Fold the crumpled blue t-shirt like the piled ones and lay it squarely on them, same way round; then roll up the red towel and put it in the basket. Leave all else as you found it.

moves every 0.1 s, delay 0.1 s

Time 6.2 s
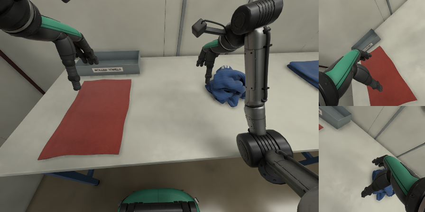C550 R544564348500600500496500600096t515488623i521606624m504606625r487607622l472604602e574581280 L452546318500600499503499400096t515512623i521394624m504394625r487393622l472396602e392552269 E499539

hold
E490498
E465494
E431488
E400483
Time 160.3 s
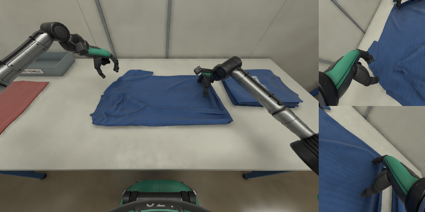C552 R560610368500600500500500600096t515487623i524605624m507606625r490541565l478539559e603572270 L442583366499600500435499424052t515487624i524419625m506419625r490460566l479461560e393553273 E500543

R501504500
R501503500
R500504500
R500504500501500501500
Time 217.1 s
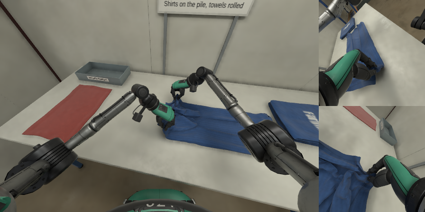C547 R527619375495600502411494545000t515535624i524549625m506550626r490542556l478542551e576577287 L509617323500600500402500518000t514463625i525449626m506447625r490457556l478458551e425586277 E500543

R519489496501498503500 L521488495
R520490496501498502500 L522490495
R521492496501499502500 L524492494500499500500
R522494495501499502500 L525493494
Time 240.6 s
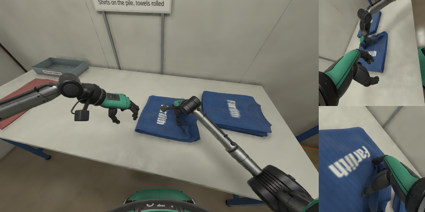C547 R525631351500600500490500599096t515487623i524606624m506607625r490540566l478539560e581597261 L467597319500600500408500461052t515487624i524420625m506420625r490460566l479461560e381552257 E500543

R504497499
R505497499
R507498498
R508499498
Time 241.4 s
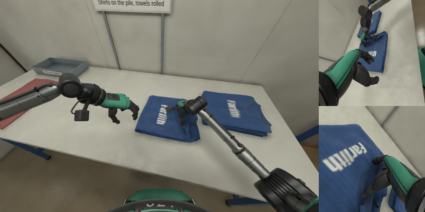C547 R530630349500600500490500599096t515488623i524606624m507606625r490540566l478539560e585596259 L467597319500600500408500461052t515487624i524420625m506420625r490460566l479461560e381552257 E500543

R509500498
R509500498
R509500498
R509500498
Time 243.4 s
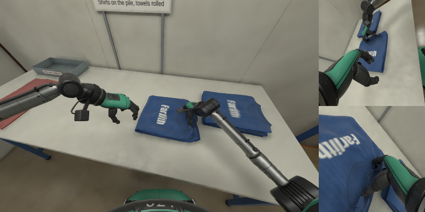C547 R541630347500600500490500599096t515488623i524606624m506606625r490540566l478539560e593594254 L467597319500600500408500461052t515487624i524420625m506420625r490460566l479461560e381552257 E500543

R512501496500502499500
R513501497500502500500
R512501497
R512501497500502500500
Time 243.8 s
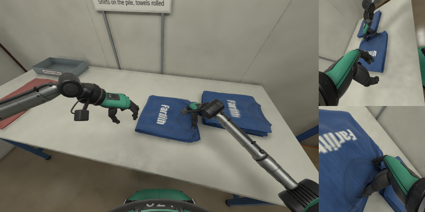C547 R546631346501600500493500600096t515488623i524606624m506606625r490540566l478539560e596593251 L467597319500600500408500461052t515487624i524420625m506420625r490460566l479461560e381551257 E500543

R513501497
R512498498500502500500
R509496498
R505492499500501500500
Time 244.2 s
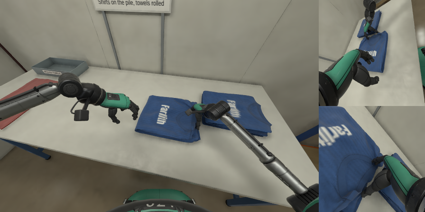C547 R551631344500600500495500600096t515488623i524606624m506606625r490540566l478539560e599592249 L467597319500600500408500461052t515487624i524420625m506420625r490460566l479461560e381551257 E500543

R502489500
R500487500
R500487500
R501487500
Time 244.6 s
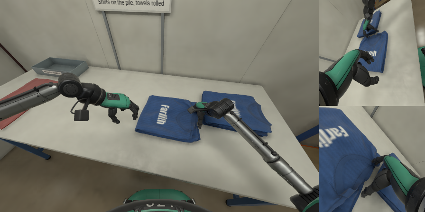C547 R553627344500600500496500600096t515488623i524606624m506606625r490540566l478539560e600591249 L467597319500600500408500461052t515487624i524420625m506420625r490460566l479461560e381551257 E500543

R501486500
R500486501
R500487501
R500489503500498500500
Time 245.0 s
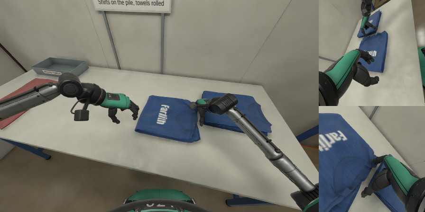C547 R553621344500600500496500600096t515488623i524606624m506606625r490540566l478539560e601590251 L467597319500600500408500461052t515487624i524420625m506420625r490460566l479461560e381551257 E500543

R499490505500496500500
R498491507500496500500
R498491507500496500500
R498491507500496500500
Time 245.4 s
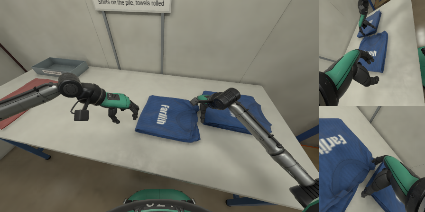C547 R552616346501600500492500600096t515488623i524606624m506606625r490540566l478539560e601589253 L467597319500600500408500461052t515487624i524420625m506420625r490460566l479461560e381551257 E500543

R498491507500495500500
R498491508500495500500
R498491508500496500500
R499492507500496500500
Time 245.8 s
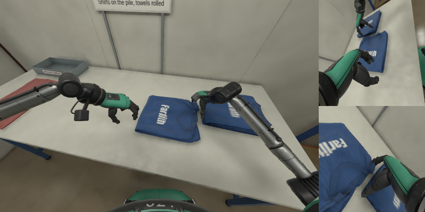C547 R552613350501600500485500599096t515488623i524606624m506606625r490540566l478539560e600587257 L467597319500600500408500461052t515487624i524420625m506420625r490460566l479461560e381551257 E500543

R498492507500495500500
R498491508500495500500
R498491507500496500500
R498491507500496500500
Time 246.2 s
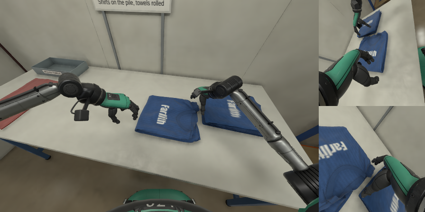C547 R551609353501600500478500598096t515488623i524606624m506606625r490540566l478539560e600586261 L467597319500600500408500461052t515487624i524420625m506420625r490460566l479461560e381551257 E500543

R498491507500495501500
R499492507500496501500
R499492507501497500500
R499494505500497500500
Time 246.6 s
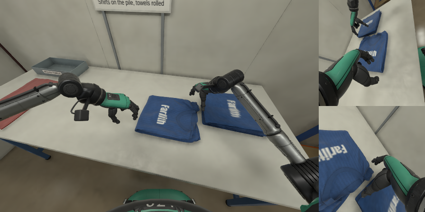C547 R550606356500600500472500596096t515488623i524606624m506606625r490540566l478539560e599584264 L467597319500600500408500461052t515487624i524420625m506420625r490460566l479461560e381551257 E500543

R499496503500497500500
R499497502
hold
hold
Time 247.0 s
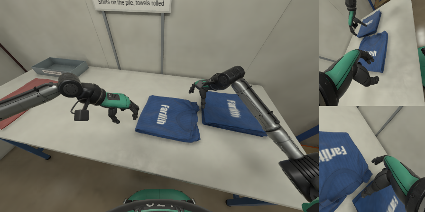C547 R550604358500600500468500595096t515488623i524606624m506606625r490540566l478539560e598583266 L467597319500600500408500461052t515487624i524420625m506420625r490460566l479461560e381551257 E500543

hold
R500501502500501500500t500505501i500490501m500495500 L505501500500498500500
R499502505500503500500t500511501i500485501m500489500 L512503500500496500500e503503506
R498503507500504500500t500512501i500486501m500488500 L519504501500495500500e507505512
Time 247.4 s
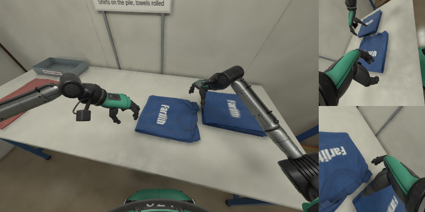C547 R549604359500600500470500595095t515491624i524599625m506603625r490540566l478539560e598583267 L469597319500600500409500459052t515487624i524420625m506420625r490460566l479461560e381552258 E500543

R498504509500505500500t500513500i500488500m500488500 L523506501500493500500
R498506512500507500500t500512500i500489500m500488500 L528507501500491500500
R497506513500508500500t500512500i500496500m500488500 L530508501500490500500
R496506513500507500500t500506500i500496500m500495500 L531508501501490499500
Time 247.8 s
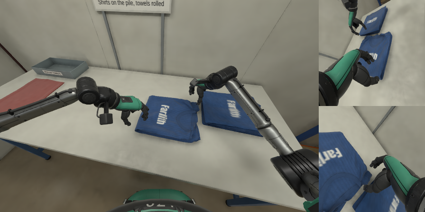C547 R548606363500600500478500598062t515507624i524583625m506587625r490540566l478539560e595584269 L479600320500600499414500449052t515487624i524420625m506420625r490460566l479461560e385556264 E500543

R497505513501507500500t500504500m500496500 L531509501501490500500
R497506512501507500500t500506500i500495500m500497500l500500499 L532508501500490500500
R497506512500507500500t500501500i500499500m500498500l501500500 L532508501500490500500
R497506512500507500500t500506500i500497500m500497500 L531508501501490500500
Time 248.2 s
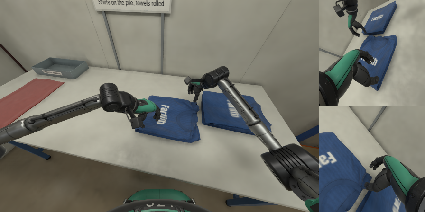C547 R547609368500600500488500599050t515514624i524579625m506581625r490540566l478539559e590585273 L493604321500600499423500436052t515487624i524420625m506420625r490460566l479461560e394563272 E500543

R497506511501507500500t500499500i500501500m500500499 L530509500501490500500
R497505510501507500500m500501500 L529509500500490500500
R496505508500506500500t500497500m500501500 L529509498500490500500
R497505507500505500500 L528509498501489500500e528512512
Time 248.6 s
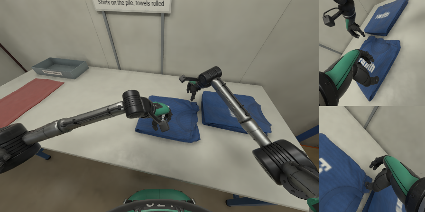C547 R546611373500600500499500600050t515515624i524580625m506580625r490540566l479539560e586585276 L506608321500600499433500426052t515487624i524420625m506420625r490460566l479461560e406571279 E500543

R497506505500505500500 L527509497501489500500
R497505504500505500500 L525509497500489500500
R497505504500505500500 L525510496500489500500
R496505503501504500500 L525510496500489500500
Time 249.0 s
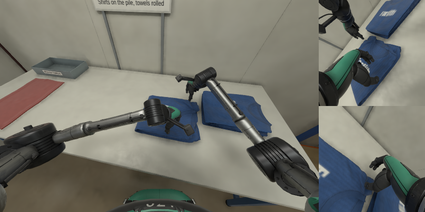C547 R544614375500600499506501600051t515514624i524580625m506580625r490540566l479539560e582585277 L517612320500600500447500415052t515487624i524420625m506420625r490460566l479461560e419576284 E500543

R497505503501504500500 L524510496500489500500
R498505503500504500500 L522509497501490500500
R497504502500503500500 L519507497501491500500
R498503501 L514505498500493500500
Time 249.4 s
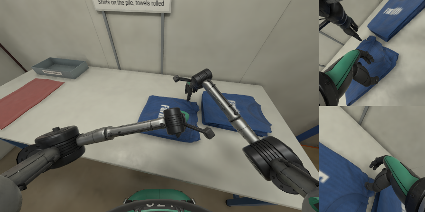C547 R543616377500600500512500599051t515514624i524580625m506580625r490540566l479539560e579585278 L527616318500600500461500408052t515487624i524420625m506420625r490460566l479461560e431581285 E500543

R499502501500501500500 L510504498500496500500
R499501501500501500500 L506502499
hold
hold
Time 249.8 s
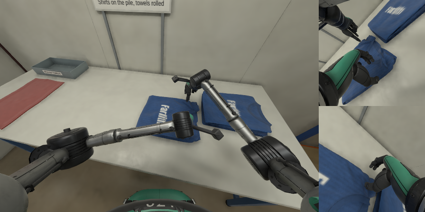C547 R542617377500600500514500599051t515514624i524580625m506580625r490540566l479539560e578585279 L531617318500600500466500406052t515487624i524420625m506420625r490460566l479461560e438583285 E500543

hold
R500501499t500501500m500499500 L500501499500499500500t500498500
R500503499500501500500t500509499i500496499m500496499l500500499 L502504499500498500500t501490500i500504500m500504500r500500499l500500499
R500505500500502500500t500503500i500498500m500498500l499500500 L503506499500498500500t500497500i500502500m500502500r500500501l500499500
R500507500500502500500t500505500i500497500m500497500 L504507498500497500500t500493500i500504500m500504500r499500500
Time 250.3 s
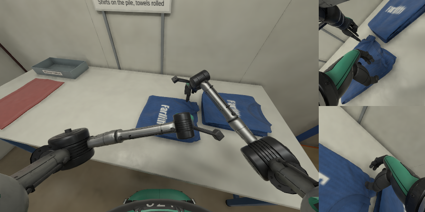C547 R542618377500600500515500599045t515518624i524578625m506578625r490540566l479539559e578586278 L531619318500600500467500406045t515482624i524422625m506422625r490460565l479461559e438583284 E500543

R501509500500503499500t501515497i499492499m500492498r500501498l500501498 L505509498500497500500t501483497i499509499m500509498r500500498l500500498
R501510500500503499500t500502500i500499500m500499500r499500500l501500500 L505510498500497500500t500502500i500501500m500501500r500499500l500501500e506502499
R500509500500503500500t500495501m500501501r500500501 L505511498500496500500r500500501e506501499
R500509499 L505511498l500500501
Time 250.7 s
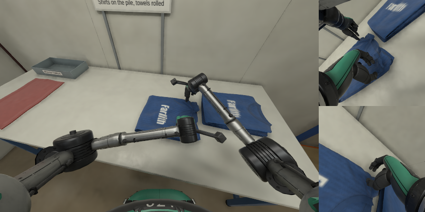C547 R543622377501600500519500598034t515525623i523574625m506574624r490540565l479539559e577586278 L533623317500600500471500404034t515475623i523426625m506427625r490460565l479461559e441584284 E500543

R501511499500501500500 L504511498500498500500
R501512499500501500500t500498500 L503511499
R500510500 L502510499
R500508500 L501509500
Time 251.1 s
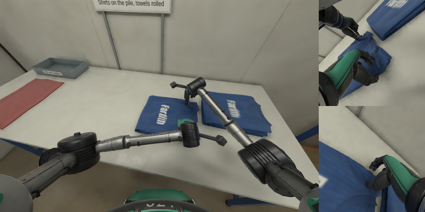C547 R543627377500600500520500598043t515518625i524576625m506576625r490540566l479539559e576588277 L535628317500600500474500403044t515483624i524424625m506424625r490460566l478461560e443586283 E500543

R501506500 L500507500
R501504500 L500505500
R500502500
hold
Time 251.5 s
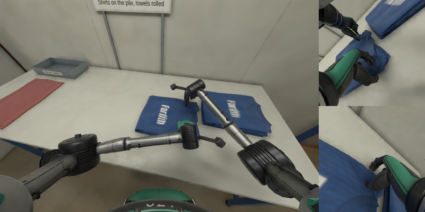C547 R543629377500600500521500598043t515518625i524576625m506576625r490540566l479539559e576588277 L535630317500600500474500403044t515483624i524424625m506424625r490460566l478461560e443586282 E500543

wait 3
R500499499t500505500i500495500m500495500 Lt500495500i500505500m500505500
R500500498 L501500501
R500500497t500505500i500495500m500495500 L501500502t500495500i500505500m500505500
R500500497t500505500i500495500m500495500 L501499503t500496500i500505500m500505500
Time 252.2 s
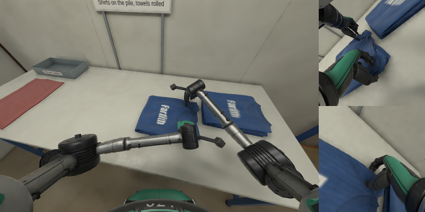C547 R543629377500600500521500598036t515521625i524572625m506572625r490540566l479539559e576588276 L535631317500600500474500403037t515479624i524428625m506428625r490460566l478461560e443587282 E500543

R500500498i500495500m500495500 Li500505500m500505500
R499500498t500505500i500495500m500495500 L500500502t500497500i500505500m500505500
R499499497t500505500i500495500m500495500 L500500502t500497500i500505500m500505500
Rt500505500i500495500m500495500 L501500502t500496500i500505500m500505500
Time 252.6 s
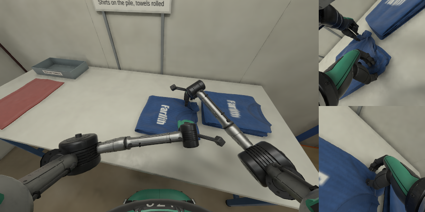C547 R543630376500600500521500598026t515526625i524567625m506566625r490540566l479539559e577589276 L535631318500600500474500403027t515476624i524433625m506433625r490460566l478461560e444586282 E500543

R500500498t499505500i500495500m500495500 L501500502i500505500m500505500
R500500498t499505500i500495500m500494500 L501500502t500496500i500505500m500505500
R499500497t500505500i500495500m500494500 L501499502t500496500i500505500m500505500
Rt500505500i500495500m500494500 L501499502t500496500i500506500m500505500
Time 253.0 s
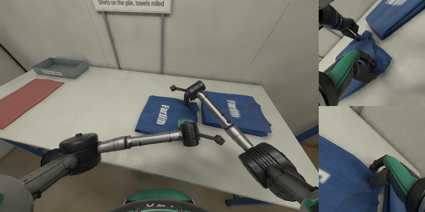C547 R543630375500600500520500598013t515532625i524561625m506560626r490540566l479539559e577589275 L536631319500600500474500403017t515472624i524439626m506439625r490460566l478461560e444586282 E500543

R499500498t500506500i500494500m500494500 L500500502t500496500i500506500m500505500
R500499498t500506500i500494500m500494500 L500500502t500496500i500506500m500505500
R500499498t500507499i500494499m500494499 Lt500496500i500506499m500506499
R500500499t500509499i500493499m500493499 Lt500495500i500507499m500506500
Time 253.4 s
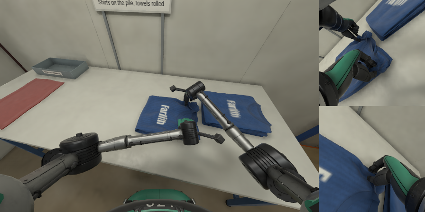C547 R542629374500600500520500598003t515536625i524555626m506554626r490540566l479539559e577590274 L536630320500600500474500403006t515467624i524446626m506445626r490460566l478461560e444586282 E500543

Rt500505499i499493499 Lt500495500m500506500
Rt500507498i499496499m499496498 Lt500493500i499505499
Rt502525491i496489496m498488493r500500499l500501499 Lt501488497i498506498m500506497r500500499
Rt504541481i494482492m497481488r500500497l500500498 Lt503470488i495514494m498515491r500500497l501500498
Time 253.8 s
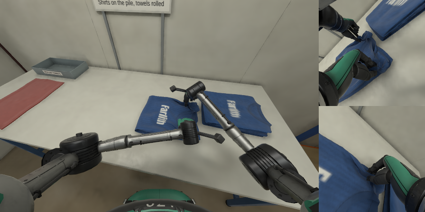C547 R542629374500600500521500598002t515535626i525552626m507551627r490540566l479539559e577590274 L536630320500600500474500403002t515467626i525450626m506449627r490460566l478461560e444586282 E500543

Rt507550471i492476488m497476484l501500497 Lt505456476i492521489m497523485
Rr500500497l501500497 Lt506453473i490523488m496525484r500500497l501499497
Rr500500497 Lr500500497
Rl500500498 Lr500500497l501500498
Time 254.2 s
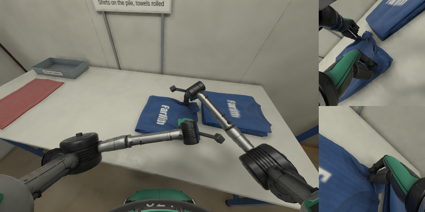C547 R542629374500600500521500598000t515537626i524552626m507551627r491540563l479539556e577590274 L536630320500600500474500403000t516465625i525450626m507450627r490460563l479461557e444586282 E500543

Rr500500497l500500498 Lr500500497l500500498
Rl500500498 Ll500500498
Rt506549471r500500497l500501498 Lr500499497l500500498
R500497500r499501498l500501498 L500498499l500499498
R500494500 L500495499r500499498l500499498
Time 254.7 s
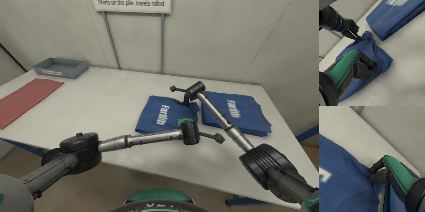C547 R542629374500600500521500598000t515537626i525552626m507551627r491540559l479539553e577590274 L536630320500600500474500403000t516465625i525450626m507450627r490460559l479460554e444586282 E500543

R500491500r500501499l500501499 L500491500r500499498l500499498
R499489499r500501499 L499489500
R499486500l500501499 L499486499r500499499l500499499
R499484500r500501499l500501499 L499485499r500499499
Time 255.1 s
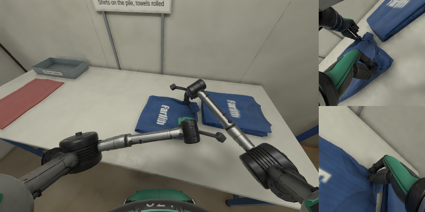C547 R542626374500600500521500598000t515537626i525552626m507551627r490541557l478541552e578589275 L536627320500600500474500403000t516465625i525450626m507450627r490459557l478459551e444585283 E500543

R500484500r500501499 L499484499r499498499
R500485500r500501499 L500485499e500495505
R501486500r499501499 L501486498e502495505
R503488499e505496502 L503488497e504496504
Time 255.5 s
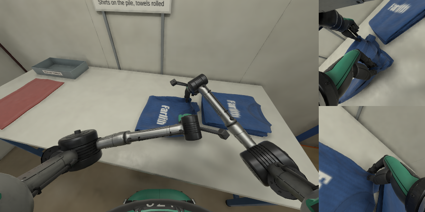C547 R542620374500600500521500598000t515537626i525552626m507551627r490542556l478542551e578588276 L535621319500600500474500403000t516465625i525450626m507450627r490457556l478458551e444584284 E500543

R506490498e507496501 L505490497
R508492497 L507492497
R510496497 L509496497
R511500497 L510500497
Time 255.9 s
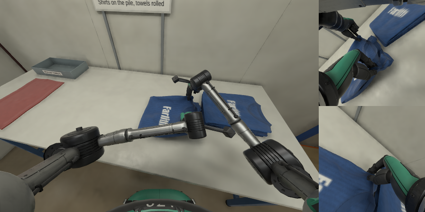C547 R544615373500600500521500598000t515537626i525552626m507551627r490543556l478542551e580587276 L537617318500600500474500403000t516465625i525450626m507450627r489457556l478458551e446582286 E500543

R510504498 L508504497
R508507498 L507507497
R506510498 L506510498
R505512499 L504513499
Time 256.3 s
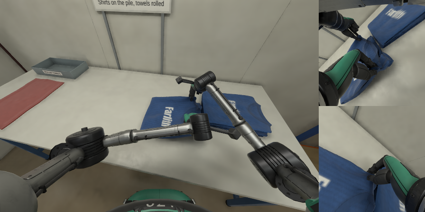C547 R548617372500600500521500598000t515537626i525552626m507551627r490543556l478542551e583587274 L541618317500600500474500403000t516465625i525450626m507450627r489457556l478458551e450583285 E500543

R505514499 L504514499
R504514499 L504514499
R503512499 L504513499
R503510499 L503511499
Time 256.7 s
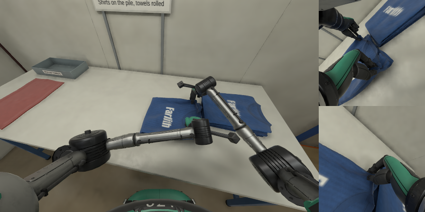C547 R550623372500600500521500598000t515537626i525552626m507551627r490543556l478542551e584589272 L543624317500600500474500403000t516465625i525450626m507450627r489457556l478458551e451584284 E500543

R503508499 L502508499
R502506499 L501505499
hold
L500501500
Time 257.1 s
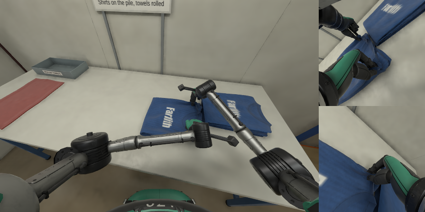C547 R552626371500600500521500598000t515537626i525552626m507551627r490543556l478542551e584589271 L544628316500600500474500403000t516465625i525450626m507450627r489457556l478458551e452585283 E500543

hold
R500500500
hold
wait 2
R500499500 L500498499
